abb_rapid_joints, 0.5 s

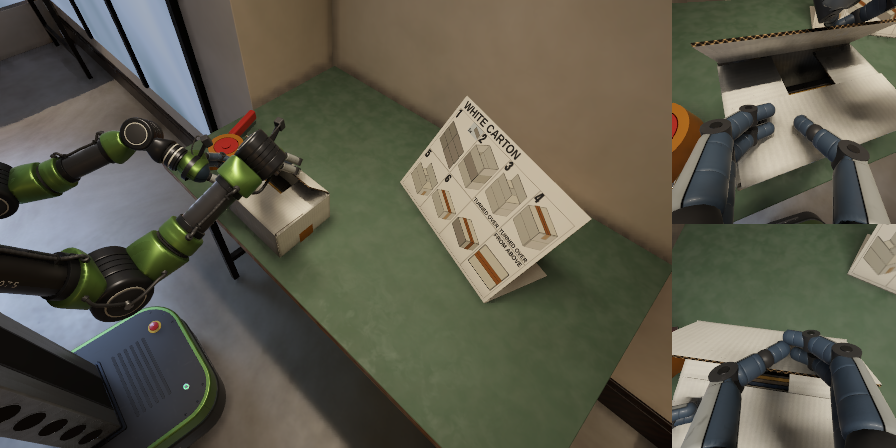R joints -4 20 92 46 -85 67, 694 -82 170, 63 16 -76, 30 -95 5, 0, tips 0 -2 138, 12 7 142, -12 14 145. L joints -16 -2 106 46 -61 64, 582 2 127, 76 -21 -61, -27 -96 -1, 20, tips 0 19 145, 12 -18 147, -12 -17 146. Torso joints 629. Base. Camera 358 -688 855, 36 46 -81, 79 -62 0
T_ROB_R: MoveAbsJ [-4.3,20.0,91.6,45.6,-84.8,67.3], vmax, fine, tool0;
T_ROB_R: g_MoveTo 0.0;
T_ROB_R: Set_thumb [0.0,-2.5,138.1];
T_ROB_R: Set_index [11.5,7.4,142.0];
T_ROB_R: Set_middle [-11.5,13.7,144.7];
T_ROB_L: MoveAbsJ [-16.4,-2.1,106.5,46.1,-61.4,63.7], vmax, fine, tool0;
T_ROB_L: g_MoveTo 20.0;
T_ROB_L: Set_thumb [0.0,19.4,145.5];
T_ROB_L: Set_index [11.5,-18.1,146.9];
T_ROB_L: Set_middle [-11.5,-17.4,146.2];
Set_torso [628.9];
Set_base [0.0,0.0,0.0];

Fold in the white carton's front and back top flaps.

T_ROB_R: MoveAbsJ [-6.4,6.1,97.7,46.3,-66.4,45.4], vmax, fine, tool0;
T_ROB_R: g_MoveTo 21.2;
T_ROB_R: Set_thumb [0.0,-20.1,146.0];
T_ROB_R: Set_index [11.5,18.4,146.6];
T_ROB_R: Set_middle [-11.5,19.7,147.2];
T_ROB_L: MoveAbsJ [-15.9,-1.7,104.8,46.9,-61.2,62.7], vmax, fine, tool0;
T_ROB_L: g_MoveTo 31.6;
T_ROB_L: Set_thumb [0.0,19.4,145.0];
T_ROB_L: Set_index [11.5,-18.8,146.6];
T_ROB_L: Set_middle [-11.5,-41.3,151.2];
Set_torso [628.1];
